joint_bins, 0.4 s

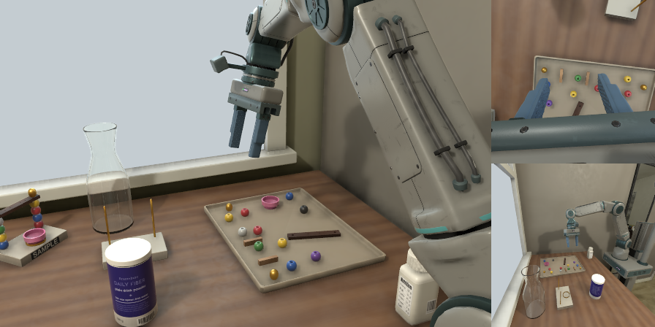R joints -17 31 -24 78 27 80 66, 611 73 251, -7 26 -96, 97 23 -1, 62. Torso joints 488. Base. Camera -185 346 541, 88 -30 -36, -33 -94 -2

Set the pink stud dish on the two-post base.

145 150 124 106 152 123 162 143 128 128 128 128
